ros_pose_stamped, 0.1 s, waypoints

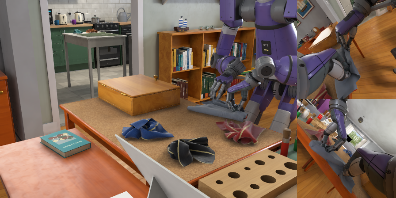R 369 -4 825, 49 0 -87, 82 35 46, 0, tips 13 41 125, 19 52 126, 2 51 125, -13 47 122. L 375 113 815, 0 0 -100, -34 94 0, 0, tips 15 -40 124, 21 -55 125, 4 -52 124, -12 -49 121. Base. Camera 1370 905 1239, -53 -79 -30, -83 56 -1
right_pose: {position: {x: 0.3694, y: -0.0040, z: 0.8252}, orientation: {x: 0.553, y: 0.793, z: 0.144, w: 0.210}}
right_gripper: {position: 0.0000}
right_thumb: {thumb_x: 0.0133, thumb_y: 0.0412, thumb_z: 0.1254}
right_index: {index_x: 0.0189, index_y: 0.0521, index_z: 0.1260}
right_middle: {middle_x: 0.0023, middle_y: 0.0511, middle_z: 0.1253}
right_ring: {ring_x: -0.0126, ring_y: 0.0473, ring_z: 0.1217}
left_pose: {position: {x: 0.3746, y: 0.1132, z: 0.8149}, orientation: {x: 0.175, y: -0.985, z: -0.002, w: 0.000}}
left_gripper: {position: 0.0000}
left_thumb: {thumb_x: 0.0154, thumb_y: -0.0400, thumb_z: 0.1236}
left_index: {index_x: 0.0206, index_y: -0.0545, index_z: 0.1254}
left_middle: {middle_x: 0.0039, middle_y: -0.0523, middle_z: 0.1242}
left_ring: {ring_x: -0.0123, ring_y: -0.0493, ring_z: 0.1215}
base: {forward: 0.0000, left: 0.0000, turn_left: 0.000}

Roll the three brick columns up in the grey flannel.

right_pose: {position: {x: 0.3697, y: -0.0039, z: 0.8252}, orientation: {x: 0.553, y: 0.793, z: 0.144, w: 0.211}}
right_thumb: {thumb_x: 0.0179, thumb_y: 0.0706, thumb_z: 0.1119}
right_index: {index_x: 0.0196, index_y: 0.0336, index_z: 0.1181}
right_middle: {middle_x: 0.0042, middle_y: 0.0424, middle_z: 0.1209}
right_ring: {ring_x: -0.0126, ring_y: 0.0472, ring_z: 0.1217}
left_pose: {position: {x: 0.3786, y: 0.1122, z: 0.8129}, orientation: {x: 0.176, y: -0.984, z: 0.000, w: 0.000}}
left_gripper: {position: 0.0013}
left_thumb: {thumb_x: 0.0154, thumb_y: -0.0386, thumb_z: 0.1242}
left_index: {index_x: 0.0207, index_y: -0.0530, index_z: 0.1245}
left_middle: {middle_x: 0.0038, middle_y: -0.0535, middle_z: 0.1251}
left_ring: {ring_x: -0.0124, ring_y: -0.0498, ring_z: 0.1215}
base: {forward: 0.0003, left: 0.0000, turn_left: 0.000}
